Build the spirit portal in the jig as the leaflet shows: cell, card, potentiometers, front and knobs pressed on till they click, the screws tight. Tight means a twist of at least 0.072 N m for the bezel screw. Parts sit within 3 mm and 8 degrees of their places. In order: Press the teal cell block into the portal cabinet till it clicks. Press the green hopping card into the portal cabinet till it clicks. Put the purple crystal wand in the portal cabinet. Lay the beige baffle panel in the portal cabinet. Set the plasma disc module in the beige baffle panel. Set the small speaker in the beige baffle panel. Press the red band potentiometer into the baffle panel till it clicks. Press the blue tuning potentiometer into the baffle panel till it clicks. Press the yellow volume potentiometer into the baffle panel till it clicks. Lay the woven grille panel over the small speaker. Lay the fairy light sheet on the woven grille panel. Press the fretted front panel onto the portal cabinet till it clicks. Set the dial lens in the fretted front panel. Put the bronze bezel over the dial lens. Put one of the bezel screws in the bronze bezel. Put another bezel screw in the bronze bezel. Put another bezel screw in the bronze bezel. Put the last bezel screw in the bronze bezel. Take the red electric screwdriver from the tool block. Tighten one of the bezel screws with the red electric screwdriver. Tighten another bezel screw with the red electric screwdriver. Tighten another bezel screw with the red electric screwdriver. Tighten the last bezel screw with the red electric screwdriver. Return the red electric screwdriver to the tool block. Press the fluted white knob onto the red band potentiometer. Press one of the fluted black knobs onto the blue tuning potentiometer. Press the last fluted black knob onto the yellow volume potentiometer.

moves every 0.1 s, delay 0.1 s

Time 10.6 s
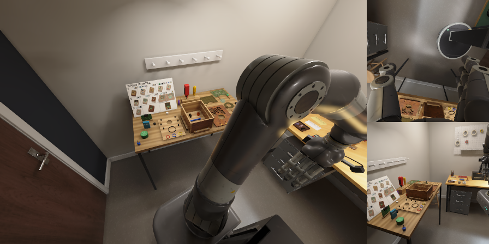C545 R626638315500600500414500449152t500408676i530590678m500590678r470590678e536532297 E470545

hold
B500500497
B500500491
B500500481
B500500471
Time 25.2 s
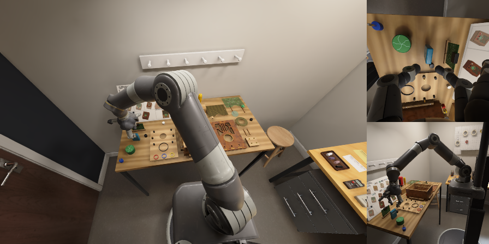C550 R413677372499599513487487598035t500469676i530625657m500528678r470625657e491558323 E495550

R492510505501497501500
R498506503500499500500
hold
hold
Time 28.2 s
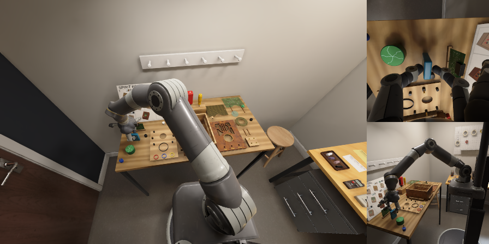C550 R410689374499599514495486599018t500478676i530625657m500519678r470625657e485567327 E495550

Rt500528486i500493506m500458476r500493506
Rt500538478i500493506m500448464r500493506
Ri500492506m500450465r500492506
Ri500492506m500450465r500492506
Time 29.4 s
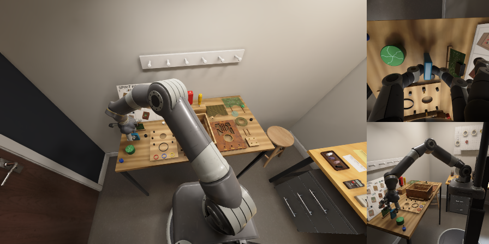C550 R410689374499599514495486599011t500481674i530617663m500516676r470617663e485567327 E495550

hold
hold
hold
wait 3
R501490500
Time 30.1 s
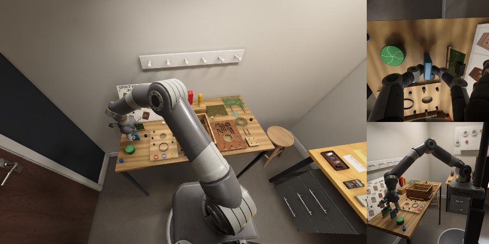C550 R410689374499599514495486599011t500481674i530626656m500516676r470626656e485567327 E495550

R504479500
R513472502500500499500
R524472503500499499500
R536472506500499498500
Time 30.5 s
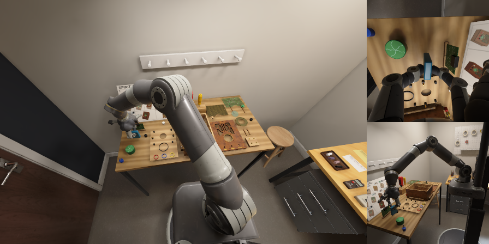C550 R413680374500599514494486599011t500481674i530626655m500516676r470626655e488562325 E495550

R546474508499499497500
R551476509499499497500
R554479509499499497500e534478492
R555480508499499497500e533480491
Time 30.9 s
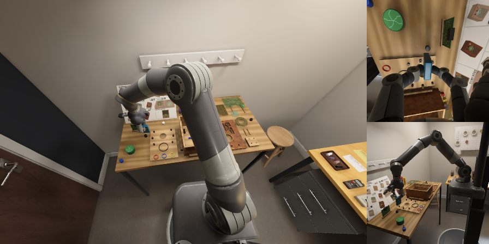C550 R434669378503599514492486599011t500481674i530626655m500516676r470626655e500551321 E495550

R556481509499499496500e530482488
R555481509499499496500
R555482509499499497500
R556483510499499497500
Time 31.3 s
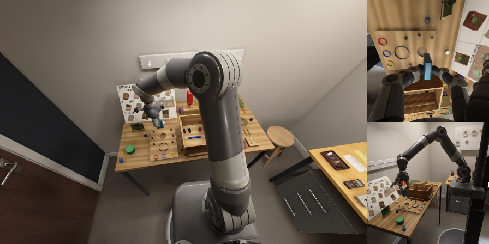C550 R458661382507599513490487599011t500481674i530626655m500516676r470626655e514542316 E495550

R557485510499499497500
R557487510499499497500
R556490509499499498500
R554497509499498500500
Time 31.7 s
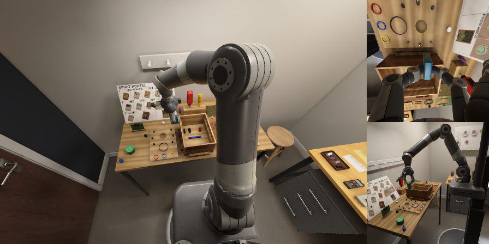C550 R483654386510599512487489599011t500481674i530626655m500516676r470626655e525536309 E495550

R550506509499498502500
R537518508499499504500
R522528505498499506500
R509530503499499506500
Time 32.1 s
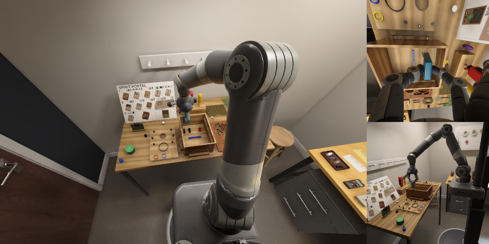C550 R502659390504599511485490598011t500481674i530626655m500516676r470626655e532535307 E495550

R503527502499500504500e511509516
R500519500500500502500
R500513500
R500506499
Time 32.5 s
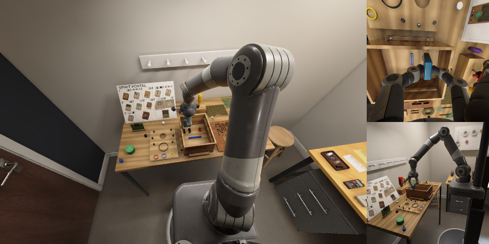C550 R503670391499600510485490598011t500481674i530626655m500516676r470626655e537539314 E495550

R500501500
hold
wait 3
R500500500500500501500
hold
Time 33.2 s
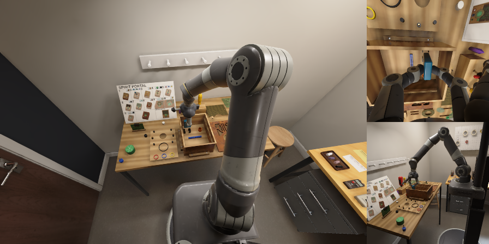C550 R503671391499600510485490598011t500481674i530626655m500516676r470626655e537540315 E495550

hold
R500499499
R500500499
R500504500
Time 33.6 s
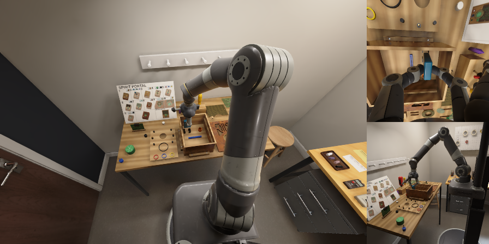C550 R503671391498599510485490598011t500481674i530626655m500516676r470626655e537540315 E495550

R499508501500499500500
R498511501
R499512501
R499511501
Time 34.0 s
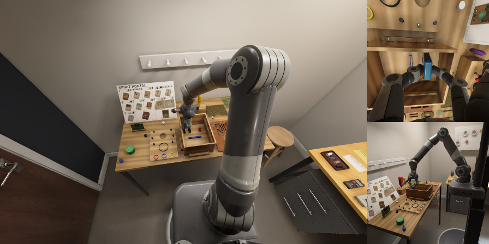C550 R503674391498600510485490598011t500481674i530626655m500516676r470626655e537541317 E495550

R499510501500499500500
R500508500
R500506500
R500504500
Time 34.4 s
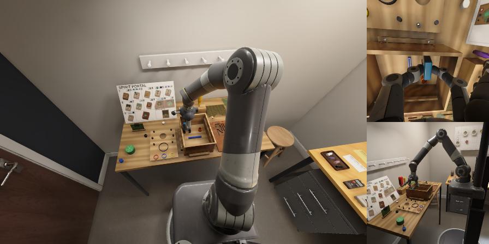C550 R502679391498600509484490598011t500481674i530626655m500516676r470626655e537543320 E495550

R500504500
R500505500
R500506499
hold
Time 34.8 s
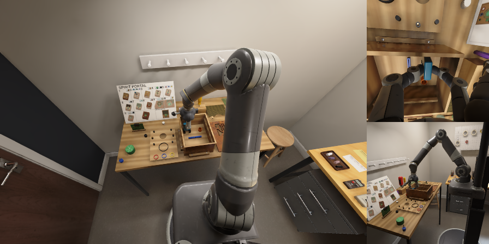C550 R502681392498599510484490598011t500481674i530626655m500516676r470626655e536544321 E495550

hold
hold
hold
R499500500
R499494500
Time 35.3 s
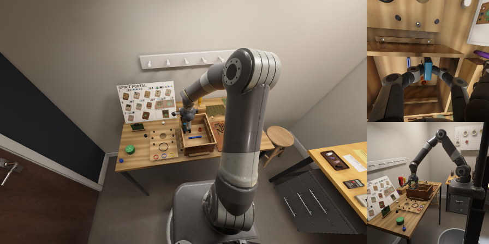C550 R502681392498599510484490598011t500481674i530626655m500516676r470626655e536544321 E495550

R499489500
R500485499
R501485499
R501487500
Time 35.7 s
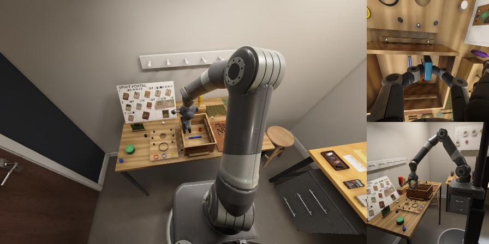C550 R502676391498599510484490598011t500481674i530626655m500516676r470626655e537542319 E495550

R500488501
R500490500
R500494500
hold
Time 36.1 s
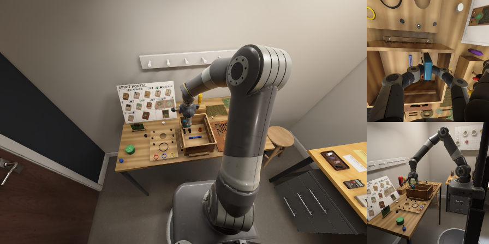C550 R502671391498600510484490598011t500481674i530626655m500516676r470626655e537540316 E495550

hold
hold
hold
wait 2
R500504499
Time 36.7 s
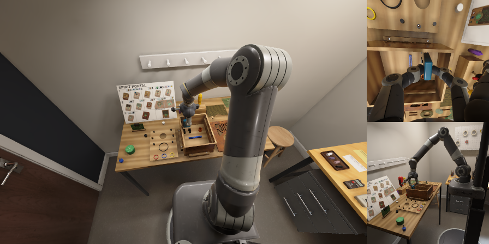C550 R502671391498600510484490598011t500481674i530626655m500516676r470626655e537540315 E495550

R500509499
R501511499500500499500
R501512499
R501511499501500500500
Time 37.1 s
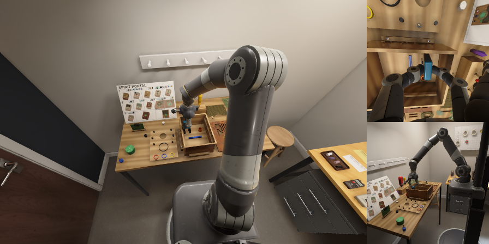C550 R503675391499600510484490598011t500481674i530626655m500516676r470626655e537541317 E495550

R501510499
R500508499
R500506500
R500505500
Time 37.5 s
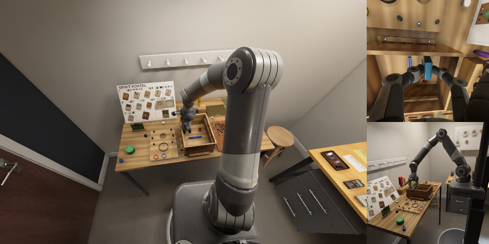C550 R503679391499599510484490598011t500481674i530626655m500516676r470626655e536542319 E495550

R500504500
R500504500
R500505500
R500505500
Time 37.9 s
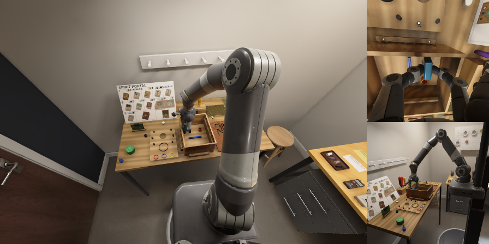C550 R503681391499599511484489598011t500481674i530626655m500516676r470626655e536543320 E495550

R499505500
hold
hold
hold
R499499500
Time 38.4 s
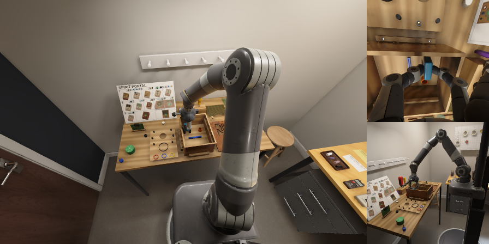C550 R503681391498599511484489598011t500481674i530626655m500516676r470626655e536543321 E495550

R499493499
R499488500
R500485500
R501486500
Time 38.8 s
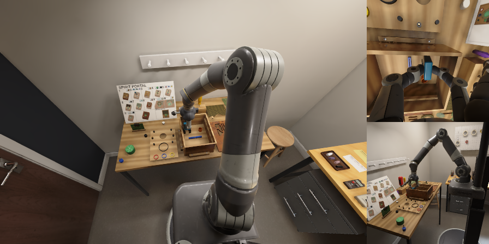C550 R503677391499599510484489598011t500481674i530626655m500516676r470626655e536542319 E495550

R501487500
R500488500
R500490500
R500494500
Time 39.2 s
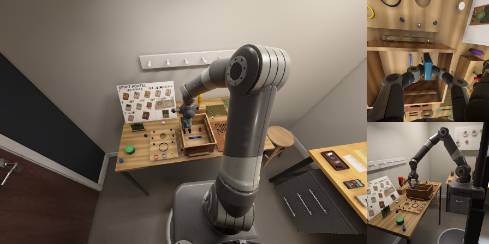C550 R503672391499599511484489598011t500481674i530626655m500516676r470626655e536540315 E495550

hold
hold
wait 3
R500504500
R500509500
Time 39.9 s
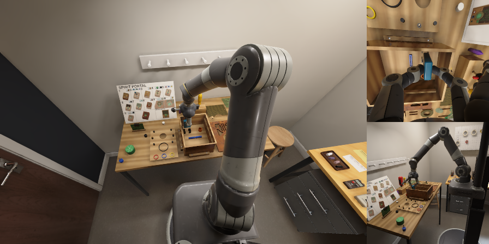C550 R503671391499599510484490598011t500481674i530626655m500516676r470626655e536539315 E495550

R500511500
R500512499
R499512499501500500500
R499510500
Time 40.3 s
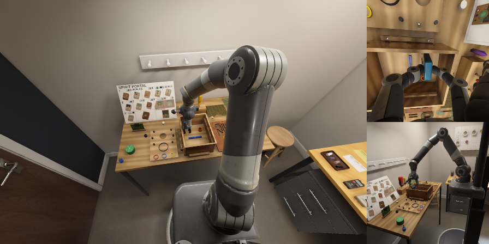C550 R503676391499599510484490598011t500481674i530626655m500516676r470626655e536541317 E495550

R500508500
R501506500e503503505
R500505500
R500504500
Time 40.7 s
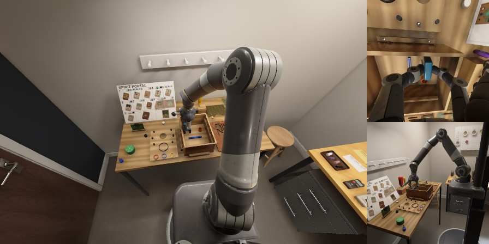C550 R503680391499599511484489598011t500481674i530626655m500516676r470626655e536543319 E495550

R500504500
R500506500
hold
hold
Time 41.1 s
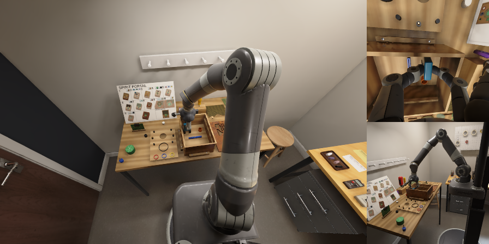C550 R503681391499599512484488598011t500481674i530626655m500516676r470626655e536543321 E495550

hold
R500500500
R500494500
R499489500
